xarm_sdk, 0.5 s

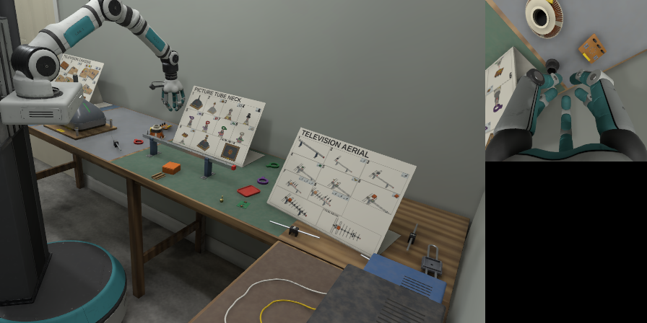R 546 473 144, 8 8 -99, 68 72 12, 32, tips 0 -24 147, 23 -8 146, 14 19 146, -14 19 146, -23 -8 146. Base. Camera 452 -1403 676, 23 89 -40, 97 -21 7
arm.set_servo_cartesian([545.7, 473.3, 143.9, 173.2, 0.3, 136.4])
arm.set_gripper_position(172)
arm.move_thumb(0.0, -24.2, 147.0)
arm.move_index(22.6, -7.6, 146.3)
arm.move_middle(14.1, 19.3, 146.5)
arm.move_ring(-14.0, 19.4, 146.4)
arm.move_little(-22.6, -7.6, 146.3)
base.move(0.0, 0.0, 0.0)

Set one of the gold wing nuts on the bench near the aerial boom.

arm.set_servo_cartesian([591.9, 522.9, 88.0, 172.2, -0.2, 132.6])
arm.set_gripper_position(173)
arm.move_thumb(0.0, -24.5, 146.9)
arm.move_index(23.1, -7.5, 146.5)
arm.move_middle(14.2, 19.7, 146.6)
arm.move_ring(-14.2, 19.7, 146.6)
arm.move_little(-23.1, -7.5, 146.5)
